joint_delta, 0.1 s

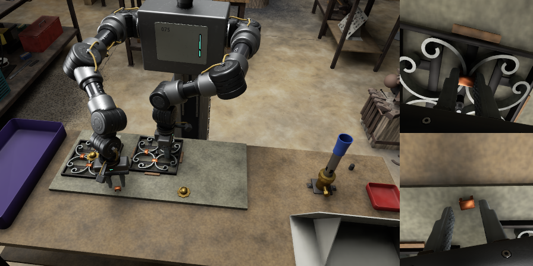R joints 97 4 -126 60 -61 23 -46, 640 -141 918, 0 0 -100, 27 -96 0, 35. L joints 95 -2 -114 99 -66 1 104, 445 1 903, 1 0 -100, 100 6 1, 20. Torso joints 779. Base. Camera 1251 243 1798, -72 -10 -68, -16 99 2

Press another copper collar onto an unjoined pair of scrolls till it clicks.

R483494493481510498494496 L500500500499500500499515 B500500500
